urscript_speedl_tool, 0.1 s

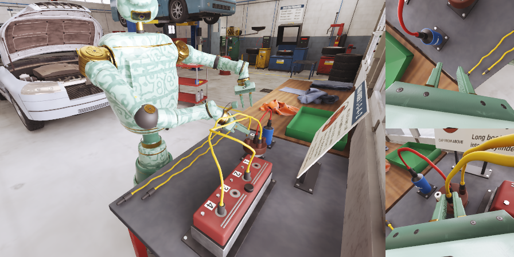R 246 416 764, 85 52 1, 3 -2 -100, 15. L 307 374 996, 22 96 -17, -94 25 22, 34. Base. Camera 588, -1 46 89, 100 2 0

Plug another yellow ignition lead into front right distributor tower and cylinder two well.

speedl(in_tool([-0.027, 0.002, 0.032, -0.04, 0.00, 0.02]), a=5) # right
rq_move(254) # right
speedl(in_tool([0.000, 0.000, 0.000, 0.00, 0.00, 0.00]), a=5) # left
rq_move(175) # left
set_base([0.000, 0.000, 0.00])
